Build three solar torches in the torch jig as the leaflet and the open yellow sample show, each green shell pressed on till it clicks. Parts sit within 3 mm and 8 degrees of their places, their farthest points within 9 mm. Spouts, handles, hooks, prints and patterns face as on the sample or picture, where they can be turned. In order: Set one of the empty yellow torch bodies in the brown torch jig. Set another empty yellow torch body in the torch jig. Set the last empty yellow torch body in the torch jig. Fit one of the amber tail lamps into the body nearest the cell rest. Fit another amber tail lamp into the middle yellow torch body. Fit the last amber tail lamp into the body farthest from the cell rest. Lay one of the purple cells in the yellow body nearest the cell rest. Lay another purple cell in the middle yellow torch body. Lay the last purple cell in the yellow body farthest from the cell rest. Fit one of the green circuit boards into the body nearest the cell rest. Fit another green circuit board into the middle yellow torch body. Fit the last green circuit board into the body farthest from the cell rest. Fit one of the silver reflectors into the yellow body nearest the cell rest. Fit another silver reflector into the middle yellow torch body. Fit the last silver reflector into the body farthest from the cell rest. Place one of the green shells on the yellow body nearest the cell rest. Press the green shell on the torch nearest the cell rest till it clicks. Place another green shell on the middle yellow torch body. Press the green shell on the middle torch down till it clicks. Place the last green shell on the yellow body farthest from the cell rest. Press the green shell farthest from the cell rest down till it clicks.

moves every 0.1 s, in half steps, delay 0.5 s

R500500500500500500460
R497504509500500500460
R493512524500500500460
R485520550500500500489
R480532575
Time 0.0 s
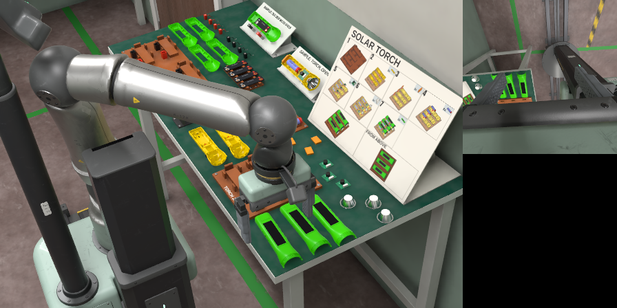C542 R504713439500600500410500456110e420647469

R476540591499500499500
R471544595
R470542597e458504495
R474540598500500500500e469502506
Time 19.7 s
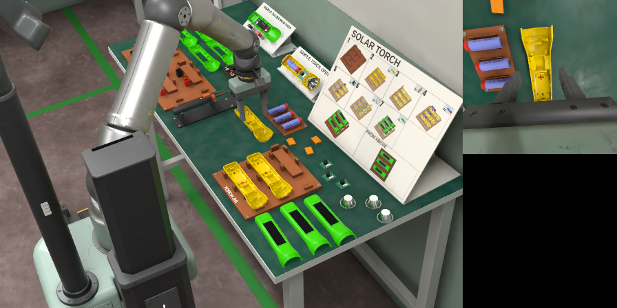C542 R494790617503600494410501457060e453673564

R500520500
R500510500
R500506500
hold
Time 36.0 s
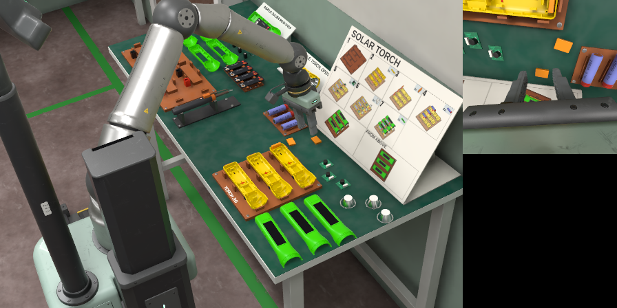C542 R532790596517598496445513582040e456680568

R500504500500500500500
hold
R500500500
hold
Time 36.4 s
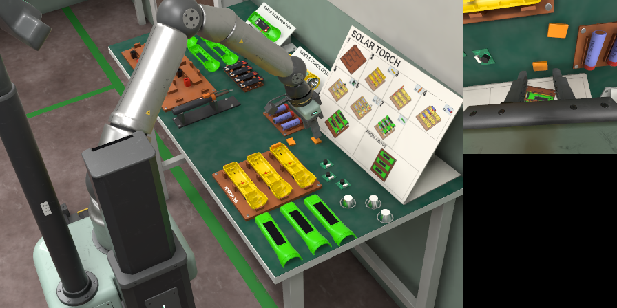C542 R535793598524596511457500590040e459676563

hold
R500510500
R499522501
R499530501
R500530500
R500524500
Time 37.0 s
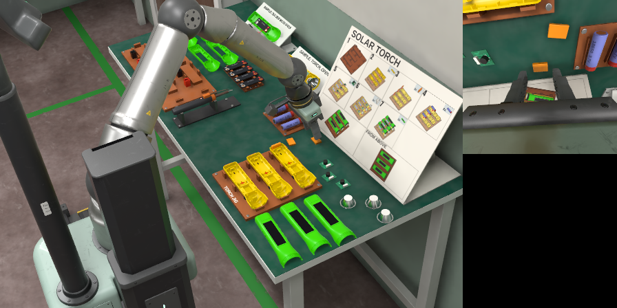C542 R535794598524596511457500590040e460677563

R499516501
R499508501
hold
hold
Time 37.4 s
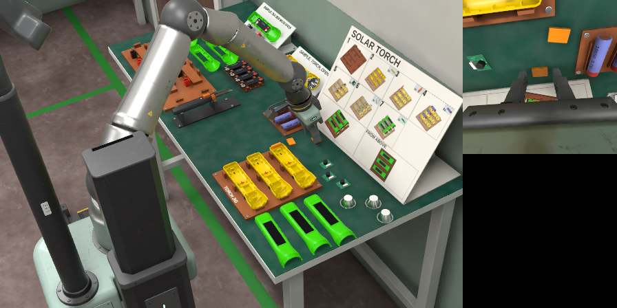C542 R534798598524597511457500590040e461679564

R501502499500500500485
hold
hold
hold
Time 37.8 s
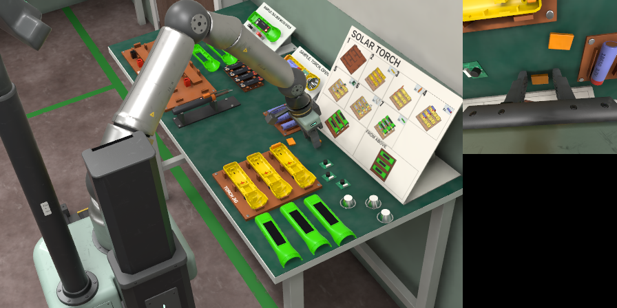C542 R534802598524597511457500590040e463681565

R501502499500500500497
hold
hold
R501484499
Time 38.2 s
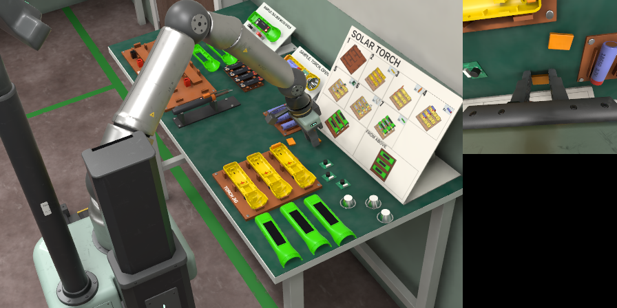C542 R534802598524596511457500590027e463681565

R499464499499500501500
R491438497492494503500
R482426493480486506500e452474506
R469442486466474512500e455492520
R457470481454464516500
R453486477446462518500
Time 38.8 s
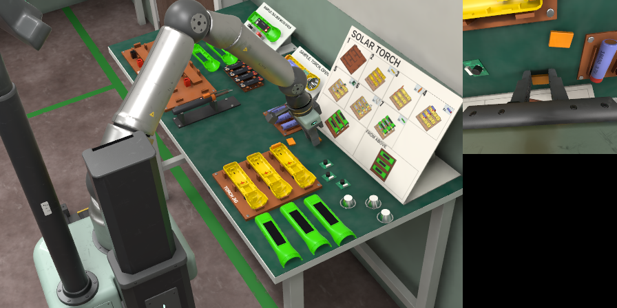C542 R535799598524597511457500590027e462680564

R452492475444460518500
R453496477444460518500
R452498478445460519500
R450496477445460519500
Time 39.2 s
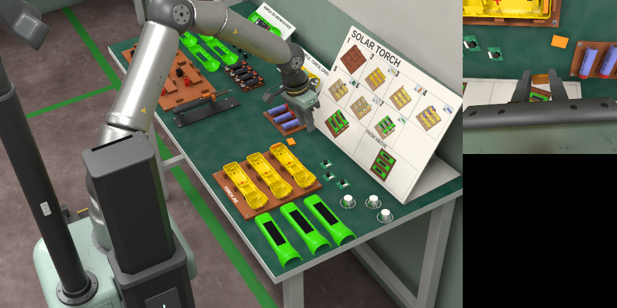C542 R529786595516599496443513581027e454676565

R450494477445460519500
R452494478446460518500
R453496477446460518500
R452496475445460519500
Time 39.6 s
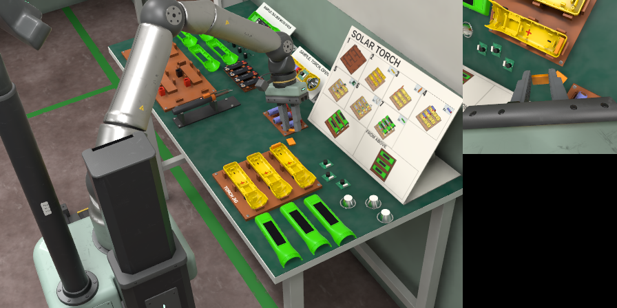C542 R519784590511591459419532550027e448682573

R452496478445460519500
R452496478446460518500
R454500478448462516500
R464510482459470513500
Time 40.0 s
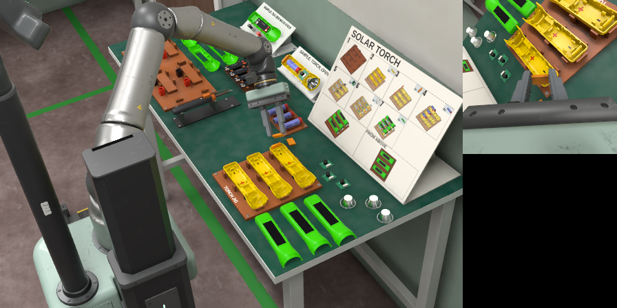C542 R508783585517569430405532508027e441689581

R476522488473480510500
R487524493484490504500
R494522497
R497514500500498500500
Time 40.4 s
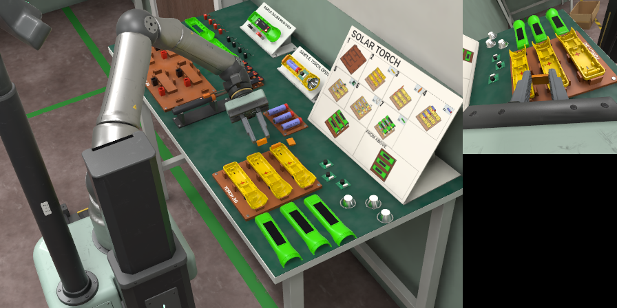C542 R497782580534539415406513469027e429696587

R500508500
hold
hold
hold
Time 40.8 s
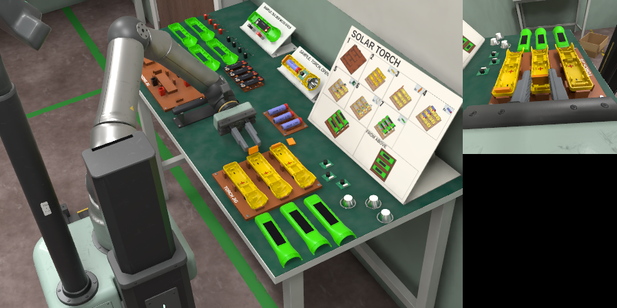C542 R493786578544525414411500455027e423702590

hold
R500502500
R500506500
R500510500
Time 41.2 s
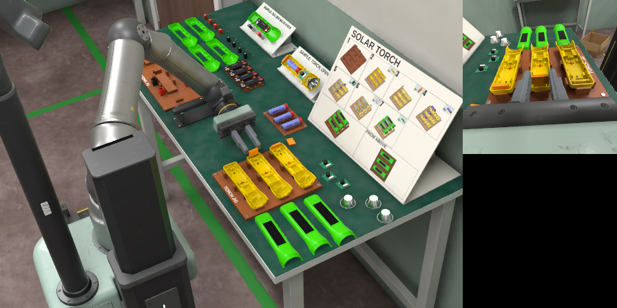C542 R492788578544526414411500454027e422703591

R500514500
R500514500
R501510501
hold
R500500500
hold
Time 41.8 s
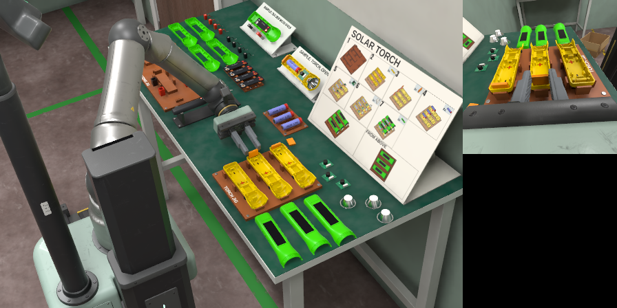C542 R492789578544526414411500454027e423704591

R500500500500500500507
hold
hold
hold
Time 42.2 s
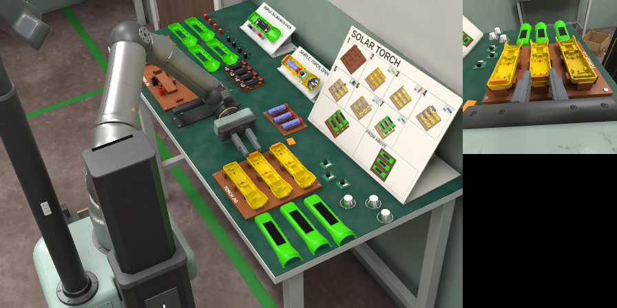C542 R492791578544526414411500454027e423706592

hold
hold
hold
hold
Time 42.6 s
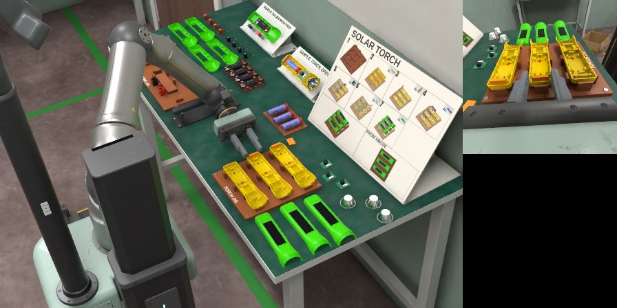C542 R492791578544526414411500454034e423706592

R500484500
R501470501504504499500
R509468506517514494500
R517474514532526487504
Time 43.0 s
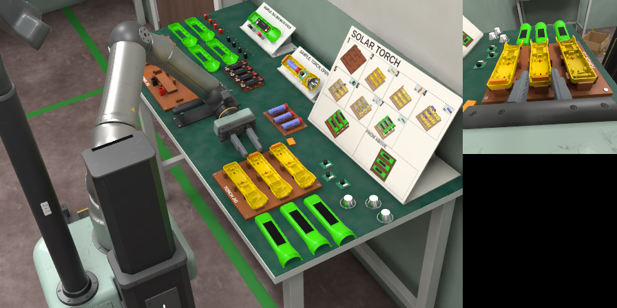C542 R492791578544526414411500454034e423706592

R524488518542536483500
R526502519545540480500
R527508521548540480500
R526508522548540480500
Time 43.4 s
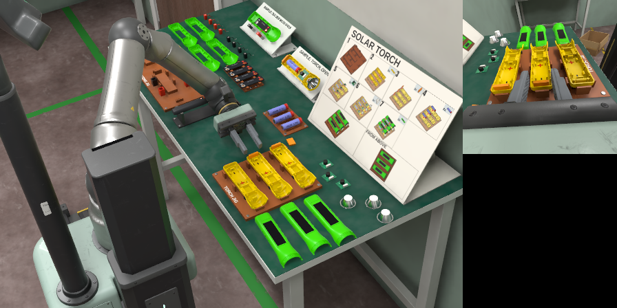C542 R493787578542528414410503457034e423703591

R527506521548540480500
R527506521548540480500
R524506521549540478500
R524508521548540480500
